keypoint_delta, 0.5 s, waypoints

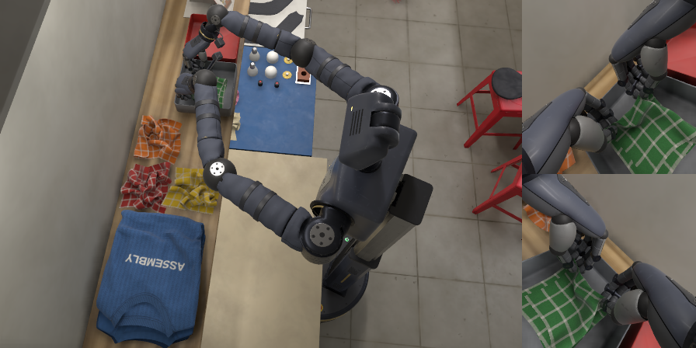R -206 1311 966, 9 98 -18, -96 3 -27, 0, tips 17 45 122, 21 58 126, 4 52 123, -12 51 121, -27 54 109. L -216 1313 881, 12 98 16, 88 -3 -48, 0, tips 16 -43 122, 22 -58 125, 4 -59 125, -13 -54 122, -28 -55 109. Base. Camera 1784, 1 92 39, 100 -1 0

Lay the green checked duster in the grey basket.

R496506498502500505502501505t501510495i500490496m500501500r499502501l500502501 L495507502499499498507500494t501491496i499508497m500504498r500499500l500498500 B500500500
